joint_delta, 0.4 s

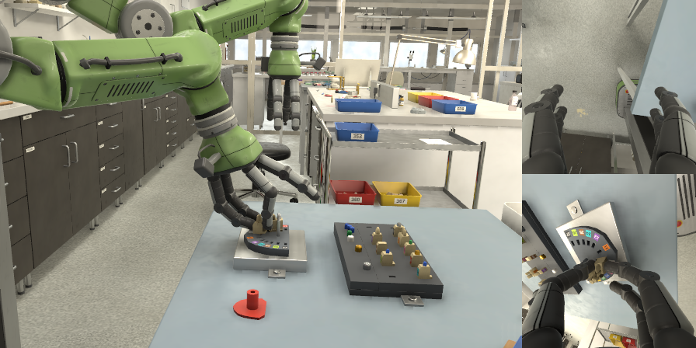R joints -41 -41 50 85 140 91 41, 369 -18 47, 37 3 -93, -84 43 -32, 10, tips 18 -25 147, 18 1 141, -18 8 146, -18 -99 132. L joints 20 -19 68 61 55 -141 125, 454 332 157, 0 0 -100, 0 -100 0, 126, tips 18 74 147, 18 -74 147, -18 -74 147, -18 74 147. Torso joints 847. Base. Camera 307 -755 298, 9 97 -24, 100 -9 2

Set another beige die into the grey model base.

R500499500501500500500501t500493498i500499501m500500500 L500499500501500500500500 B500500500
